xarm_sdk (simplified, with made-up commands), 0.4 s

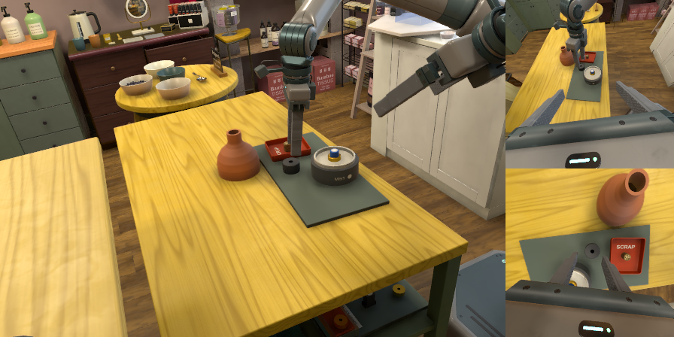R 676 -324 88, 10 -1 -100, -35 -94 -2, 60. L 587 -28 283, 10 -74 -67, -99 -13 0, 128. Camera 1079 499 568, -28 -82 -51, -91 39 -12
right.set_servo_cartesian([675.8, -323.9, 87.7, -178.6, -5.5, -20.8])
right.set_gripper_position(397)
left.set_servo_cartesian([586.7, -27.7, 283.5, -179.9, -48.0, -82.5])
left.set_gripper_position(850)

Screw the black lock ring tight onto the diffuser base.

right.set_servo_cartesian([684.1, -332.6, 60.6, -179.8, 0.1, -24.1])
left.set_servo_cartesian([586.8, -27.8, 283.4, -180.0, -48.0, -82.5])
